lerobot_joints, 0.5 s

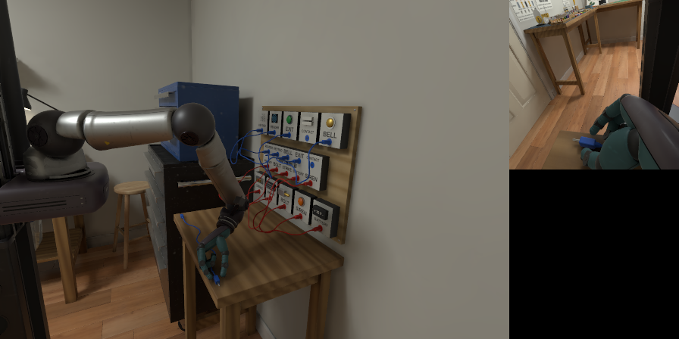R joints 33 84 38 83 107 -96 59, 403 -203 19, -6 -72 -69, -100 8 0, 11, tips 15 28 124, 15 65 125, 6 44 74, -10 40 66, -21 39 60. Torso joints 728. Base. Camera 200 -785 456, 46 86 -23, 89 -46 4
{"j1.pos": 33.4, "j2.pos": 83.9, "j3.pos": 37.9, "j4.pos": 82.9, "j5.pos": 107.4, "j6.pos": -96.4, "j7.pos": 59.1, "grip.pos": 11, "thumb_x.pos": 14.6, "thumb_y.pos": 28.5, "thumb_z.pos": 124.2, "index_x.pos": 15.0, "index_y.pos": 64.9, "index_z.pos": 125.0, "middle_x.pos": 6.2, "middle_y.pos": 43.9, "middle_z.pos": 74.2, "ring_x.pos": -9.6, "ring_y.pos": 40.5, "ring_z.pos": 65.6, "little_x.pos": -21.2, "little_y.pos": 39.1, "little_z.pos": 59.8, "t1.pos": 728.2, "forward.pos": 0.0, "left.pos": 0.0, "turn_left.pos": 0.0}

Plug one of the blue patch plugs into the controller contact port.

{"j1.pos": 33.2, "j2.pos": 84.7, "j3.pos": 37.5, "j4.pos": 82.2, "j5.pos": 107.1, "j6.pos": -96.0, "j7.pos": 59.0, "grip.pos": 5, "thumb_x.pos": 14.7, "thumb_y.pos": 32.8, "thumb_z.pos": 124.2, "index_x.pos": 15.0, "index_y.pos": 60.9, "index_z.pos": 125.0, "middle_x.pos": 6.1, "middle_y.pos": 44.0, "middle_z.pos": 73.7, "ring_x.pos": -9.6, "ring_y.pos": 40.5, "ring_z.pos": 65.5, "little_x.pos": -20.5, "little_y.pos": 38.9, "little_z.pos": 59.3, "t1.pos": 728.1, "forward.pos": 0.1, "left.pos": 0.0, "turn_left.pos": 0.0}
